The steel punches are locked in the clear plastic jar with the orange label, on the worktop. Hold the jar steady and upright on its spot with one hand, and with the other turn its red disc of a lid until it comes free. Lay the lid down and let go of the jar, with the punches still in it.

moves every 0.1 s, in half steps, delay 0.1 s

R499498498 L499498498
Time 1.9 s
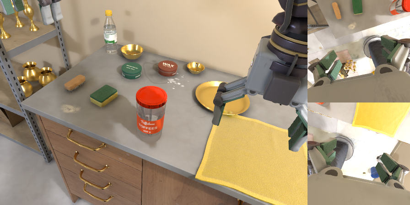C541 R542571314500600500591500458112e570530218 L425554383500600499591500460112e341514328

R493504504504496499500 L509500495
R486514515509492495500 L525504493
R472530533521484492500 L550510487
R460546549530476489500 L577514484
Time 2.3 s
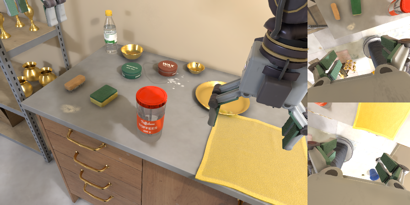C541 R541574317502600504593500462112e570531218 L429555382500600499591500460112e343513328

R453558560538470489500 L594518481e578490517
R453560561543466490500 L599522482e583490513
R451562562546464493500 L599524482
R451562562549462496500 L596524480
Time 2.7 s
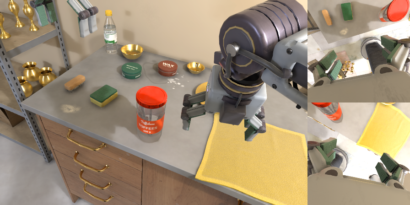C541 R531586329506595532599500484112e571534220 L449560379499600499591500460112e357511331

R451560562552460499500e512540490 L594526481
R452558558554460501500 L591526484
R455554553554460505500 L590530486e588512503
R460550547551460510500 L586530487
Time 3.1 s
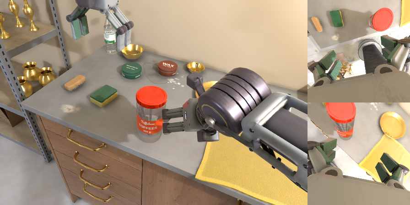C541 R521600342493578563599500512112e574542218 L469566376499600499591500460112e374513333

R466544541547462511500 L584534488
R468542534544464514500 L586540489
R475534528539470514500 L577542494
R485522519529478512500 L558538498
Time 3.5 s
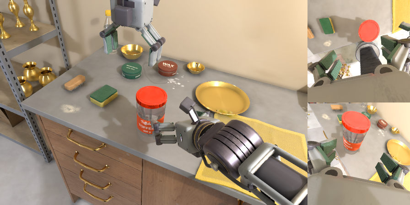C541 R514610352465550579592500540112e576554217 L490575373499600499591500459112e396519333

R484514511519484509500e495488526 L539534499
R486508508515488508500e489460534 L529530500503500497500
R490508507514490506500e487452541 L525530501
R495508506512492505500e485456542 L520534505
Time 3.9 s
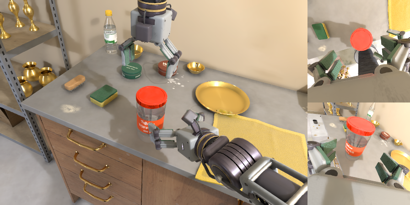C541 R512613353455539580587501549112e575551221 L497582373500600500591500459112e402522333

R495506504507494504500e489470532 L514530504
L505516503
R496498499
hold
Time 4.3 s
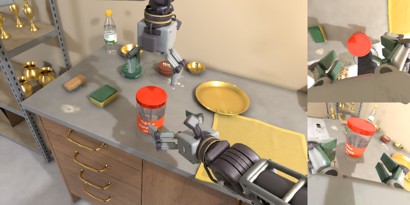C541 R512614354451534580586500552112e573546225 L500587375500600500591500459112e406526333

hold
hold
hold
R494498500 L493496498
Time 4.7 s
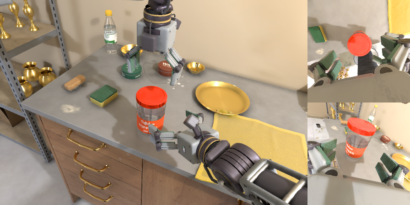C541 R512614354451534580586500552112e573545225 L500587374500600500591500459112e406526333

R493496498
hold
hold
hold
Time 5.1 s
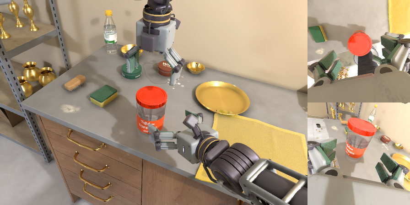C541 R512614354451535580586500552112e573546225 L500587374500600500591500459112e406526333

R494498500 L496498499
R488502503 L494508495
R485506504502502499500e506548505 L494518493
R479506506e509568495 L494520493
R478506504501502502500e507570496 L496516493500502500500e508508500
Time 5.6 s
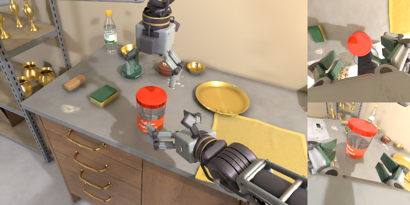C541 R510615355452534581586500551112e574550225 L499589374500600500591500459112e405526334

R483504505e503566497 L496516493e510506499
R493500504500504500500 L496512495500500500500
R499504502499506498500 L494518495
R491506505 L494520495
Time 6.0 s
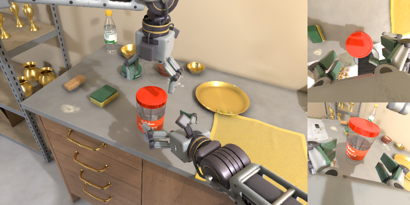C541 R508616357453534581587501550112e575564222 L499593373500600500591500459112e405526334

R488508508502506499500 L495520497
R486506510502506499500 L495522497
R484512515500508500500 L495520497
R478514523500510500500e484552525 L497516497
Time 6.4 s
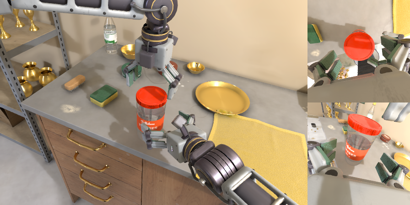C541 R507618358456534583589500547112e574576221 L499598372500600500591500459112e404528335

R475518528502512499500 L495514497
R473518535502514499500 L495514497
R471524550500518500500 L498516499
R471522558502520499493 L498516499
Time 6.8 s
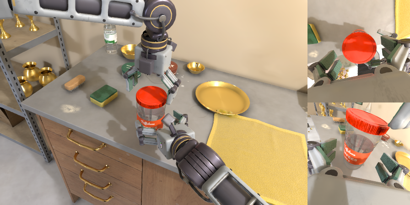C541 R502622364463534586592500539112e570589226 L499602372500600500591500459112e404529335

R479514544502516499500 L498514499
R488504524500512500460 L495508497
R495496510500506500461
L497496497
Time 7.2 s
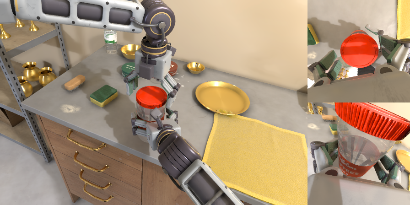C541 R499626374473534590596500529098e563602233 L499605372500600500591500459112e404531336

hold
hold
hold
hold
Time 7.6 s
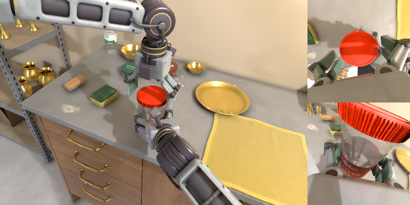C541 R498626374474534590596500528079e562602233 L499605372500600500591500459112e404531336

R496500501 L500498500500502500486
R496502499 L503498503500502500466
hold
R498504499 L498498501500502500500
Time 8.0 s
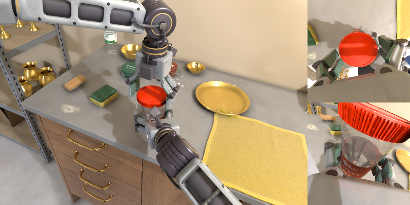C541 R498626374474534590596500528079e562602234 L500605373500600500591500458089e406531336

L498498499500500500500
L498498499500496500500
L498498499499490498500
L498498499499482498500
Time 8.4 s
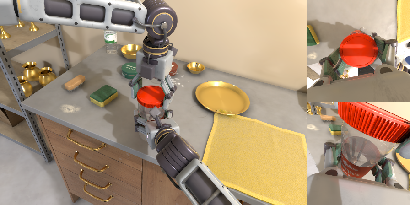C541 R498626374473534590596500529079e562602234 L500605373499600500591501459087e406531336

L498498499500468500500
L498498501499452498500
L498498501499446498500
R498502499 L497498503502444499500
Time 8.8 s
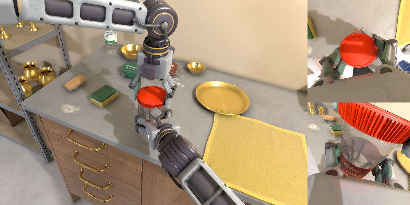C541 R498626374470533589595499532078e563600234 L500605372499600499597501477087e406531335

L497498503502440499500e512494492
L497498503501438498500
L497498503502440499500
L496498501502446499500
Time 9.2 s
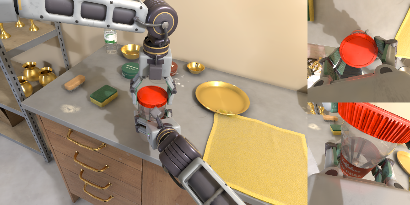C541 R498626374472534590595499530077e562602234 L500605372499600499599501515087e407529334

L496498501502458499500
L496498501502468499500
L496498501502482499500
hold
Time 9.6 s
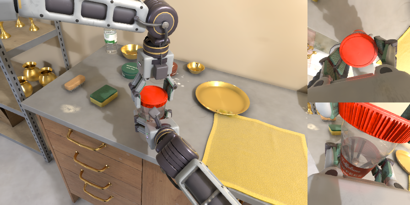C541 R498626374473533590596499528077e562603234 L500605372499600499591501540087e407528334

hold
L496498501502482499500
L496498501502462499500e508498493
L496498501502442499500
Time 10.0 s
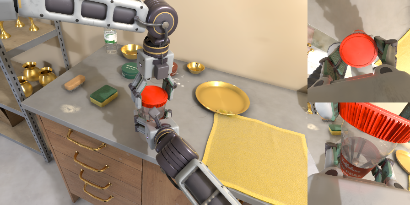C541 R498626374473533590596499528077e562603234 L500605372499600499588501547087e408528333

L496498501502428499500
L496498501502418499500
L496498501502416499500e513490488
L496498499502416499500
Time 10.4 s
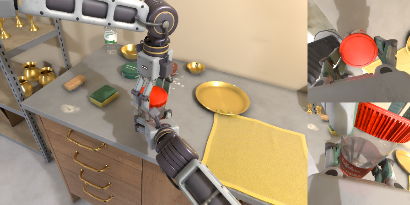C541 R498626374473533590596499528077e562603234 L500605372499600499556501583087e409526332

L496498499502416499500
L496498499502416501500
L496498499502416501500
L496498499502416501500e516494485
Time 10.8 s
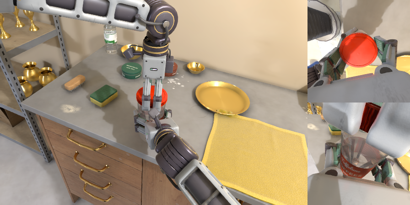C541 R498626374473533591596499528077e562603234 L500605373500600499497501600087e410523329

L494498500502416501500
L495498497502416501500
L495496497502416501500e520492482
L495496497502416501500
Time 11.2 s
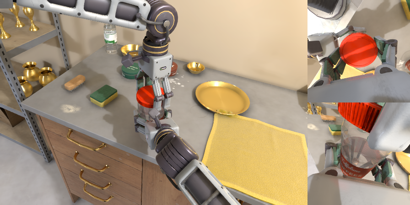C541 R498626374473533591596499529077e562603233 L500605373500600499435501576087e413520326

L495496497502418501500
L495496497501424502500e508508500
L495496497501436502514e498518513
L495496497501460502500e497522518
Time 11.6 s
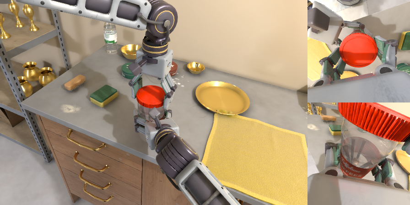C541 R498626374473533591596499529077e562603233 L500604373500600499406501535087e414518324

hold
L499496496502516499500e491524519
L499498496500540500500e484540532
L496498501500562500500e481548537
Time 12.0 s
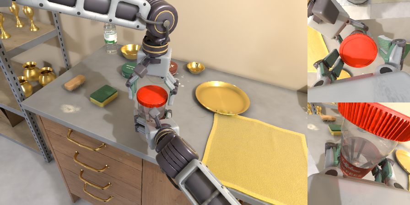C541 R498626374474533591596500528077e562603233 L500604372500600500402500522101e411521327

L497496503500574500500
L498496499500582500500
L497498497500582500500
L497498497500582500500
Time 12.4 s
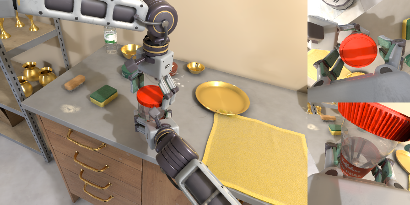C541 R498626374474533590596500528077e562603233 L500604373500600500425500567101e408527333

L496498499500582500500
L496498501500582500500
L498498499500580500500
L497498497500582500500
